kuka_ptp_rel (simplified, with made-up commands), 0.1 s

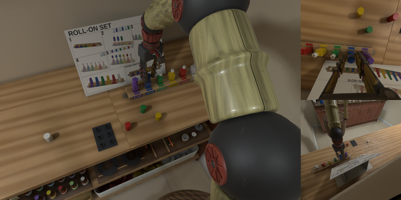R joints -31 32 29 72 1 47 -20, 606 346 102, 0 1 -100, -77 63 1, 34. Torso joints 302. Base. Camera 11 172 796, 55 14 -82, 33 -94 6

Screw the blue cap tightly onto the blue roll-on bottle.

PTP_REL {A1 0.07, A2 -0.17, A3 0.13, A4 0.17, A5 0.16, A6 -0.27, A7 -11.86}
